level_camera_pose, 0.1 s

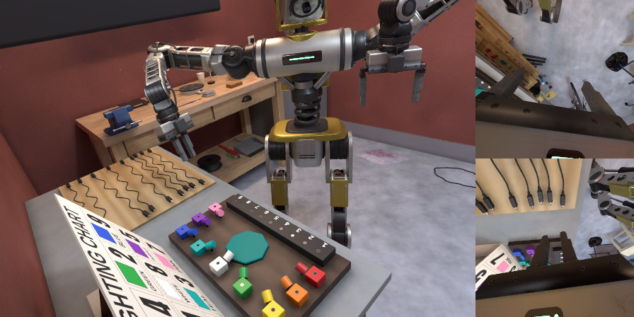R -217 384 795, 25 95 -20, 63 -1 78, 22. L 351 264 715, 0 100 0, 97 0 -23, 110. Base. Camera 524, -7 47 88, 99 15 0
R446596449525595480563499578022 L588566429500600500597500477110 B500500500

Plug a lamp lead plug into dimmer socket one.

R443605452534590474562499578018
